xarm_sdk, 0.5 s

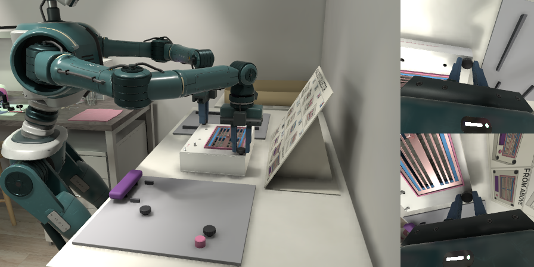R 565 -303 86, 0 0 -100, 94 -34 0, 25. L 493 -7 87, 0 0 -100, 40 92 0, 25. Base. Camera 356 -1273 462, 9 94 -32, 99 -10 -2
right.set_servo_cartesian([564.9, -303.0, 85.6, 179.9, -0.2, 70.1])
right.set_gripper_position(193)
left.set_servo_cartesian([493.2, -6.7, 87.0, -180.0, -0.1, 156.5])
left.set_gripper_position(192)
base.move(0.0, 0.0, 0.0)

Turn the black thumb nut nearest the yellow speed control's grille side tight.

right.set_servo_cartesian([565.5, -302.3, 85.5, 180.2, 0.0, 5.6])
right.set_gripper_position(117)
left.set_servo_cartesian([494.3, -8.0, 87.0, -180.1, 0.4, 92.0])
left.set_gripper_position(117)
base.move(0.0, -0.1, 0.0)
